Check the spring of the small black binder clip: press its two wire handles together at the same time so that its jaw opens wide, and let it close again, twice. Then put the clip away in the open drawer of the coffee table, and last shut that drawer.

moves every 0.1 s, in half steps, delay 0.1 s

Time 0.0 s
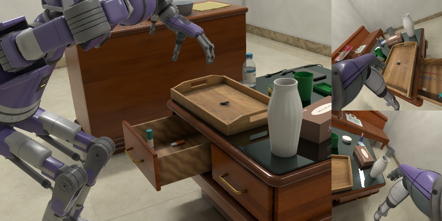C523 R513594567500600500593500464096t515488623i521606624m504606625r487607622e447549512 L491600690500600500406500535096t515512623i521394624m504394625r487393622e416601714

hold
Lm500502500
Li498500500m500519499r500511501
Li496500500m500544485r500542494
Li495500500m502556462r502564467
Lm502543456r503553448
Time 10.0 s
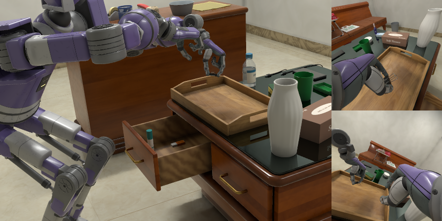C523 R517604614528592529589464528015t515525624i515567625m506544574r490540566e456567522 L536636655479590462403485518014t515473624i515433625m506455563r490457556e454611699

R510526570508470481500i499505501m500500501r500500501 L478476497478528506500
R509526565508470481500t499491502 L480478498478528506500
R510526559510470484500 L484480499478528506500
R509526553510470484500e504546528 L486486497480526506500
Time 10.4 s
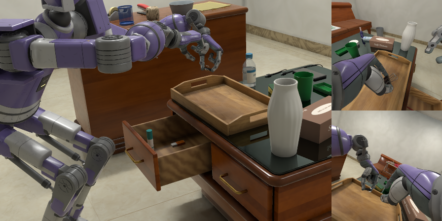C523 R519610630531586540575452545012t515527625i515566625m506544574r490540566e459576529 L531630654467582454410486540014t515473624i515433625m506455563r490457556e456611698

R508526547510470484500e500550527 L490490498484522507500
R510524537507472485500e499542524 L494494499487518505500
R510522529507478487500 L496496499491510502500
R508520522506484491500
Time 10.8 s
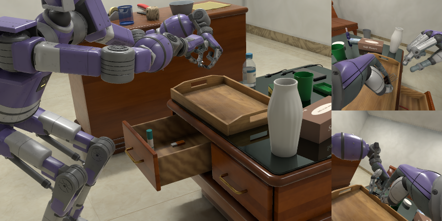C523 R521615641530580552558441556014t515526624i515567625m506544574r490540566e459585535 L528627653455574450418489557014t515473624i515433625m506455563r490457556e460610695

R504512511
R501504504
R500500500500500500500
hold
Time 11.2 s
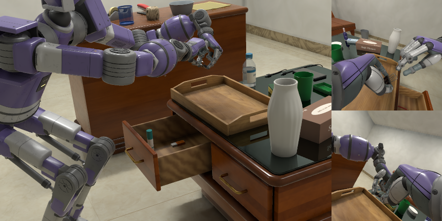C523 R522618644530577556551437559014t515526624i515567625m506544574r490540566e460587538 L528627653454574450419489558014t515473624i515433625m506455563r490457556e461611695

R502500500
R503510505507500497500
R504522509513502495500e484576509
R506530509511502496500e483576515
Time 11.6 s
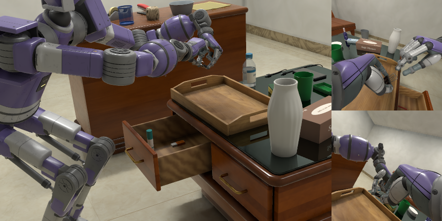C523 R523618644530576558551436558014t515526624i515567625m506544574r490540566e459589538 L528627653455574450419489558014t515473624i515433625m506455563r490457556e461611695

R509526514e489546522
R507516514502502498500e495518522
R504512511e497508514
R503508505500500500500e498506508
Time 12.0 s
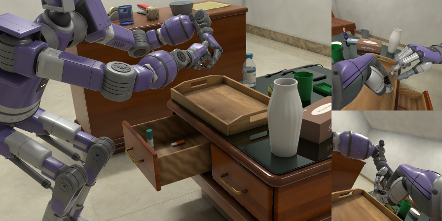C523 R524623647532572561550432554014t515526624i515567625m506544574r490540566e457599542 L528627653454574450419489558014t515473624i515433625m506455563r490457556e461611695

Re499504504
hold
hold
Rt500501500i500499500
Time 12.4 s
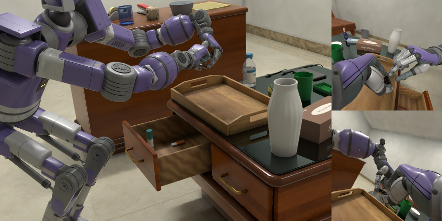C523 R525624648532572561550432554014t515526624i515567625m506544574r490540566e457600543 L528627653455574450419489558014t515473624i515433625m506455563r490457556e461610695

Rt500505500i500495500
hold
Rt500505500i500495500
Rt500504500i501495500
Rt500504500i501495500
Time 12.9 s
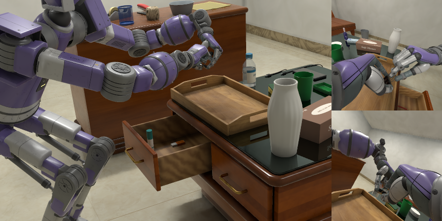C523 R525624648532572561550432554007t515531624i515562625m506544574r490540566e457600543 L528627653454574450419489558014t515473624i515433625m506455563r490457556e461610695

Rt500504500i501495500
Rt500502500i500500499
Rt501511496i502488495m500500499r500500499
R500500500t503526488i505473487m500500497r500500497
